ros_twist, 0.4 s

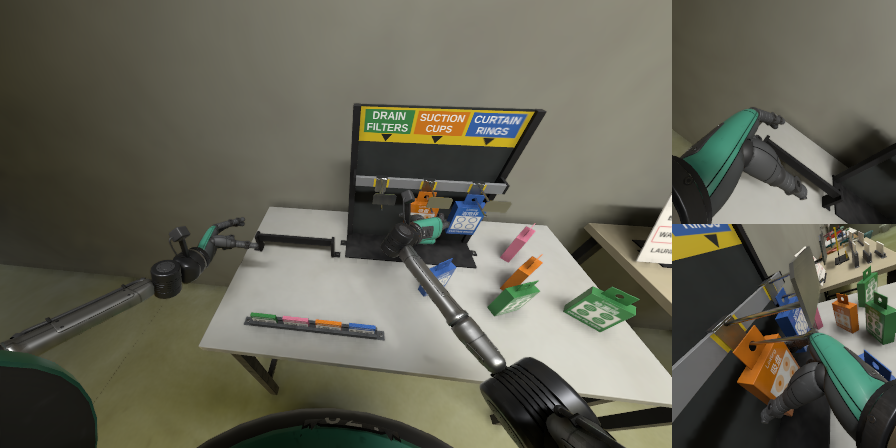R 631 -204 188, 89 -1 -46, -1 -100 1, 96, tips 15 -12 123, 24 105 124, 6 106 126, -10 40 66, -22 40 59. L 509 309 188, 60 -71 -38, -76 -65 1, 96, tips 15 12 123, 24 -105 125, 6 -107 125, -10 -40 66, -21 -39 59. Base. Head 6 43. Camera 86 8 653, 72 7 -69, 10 -100 0

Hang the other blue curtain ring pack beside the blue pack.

right_twist: {linear: {x: -0.153, y: 0.003, z: 0.007}, angular: {x: 0.00, y: -0.02, z: 0.02}}
right_gripper: {position: 0.096}
right_thumb: {thumb_x: 0.000, thumb_y: 0.000, thumb_z: 0.000}
right_index: {index_x: 0.000, index_y: 0.000, index_z: 0.000}
right_middle: {middle_x: 0.000, middle_y: 0.000, middle_z: 0.000}
right_ring: {ring_x: 0.000, ring_y: 0.000, ring_z: 0.000}
right_little: {little_x: 0.000, little_y: 0.000, little_z: 0.000}
left_twist: {linear: {x: 0.000, y: 0.000, z: 0.000}, angular: {x: 0.00, y: 0.00, z: 0.00}}
left_gripper: {position: 0.096}
left_thumb: {thumb_x: 0.000, thumb_y: 0.000, thumb_z: 0.000}
left_index: {index_x: 0.000, index_y: 0.000, index_z: 0.000}
left_middle: {middle_x: 0.000, middle_y: 0.000, middle_z: 0.000}
left_ring: {ring_x: 0.000, ring_y: 0.000, ring_z: 0.000}
left_little: {little_x: 0.000, little_y: 0.000, little_z: 0.000}
cmd_vel: {linear: {x: 0.000, y: 0.000}, angular: {z: 0.000}}
head: {pan: 0.00, tilt: 0.00}
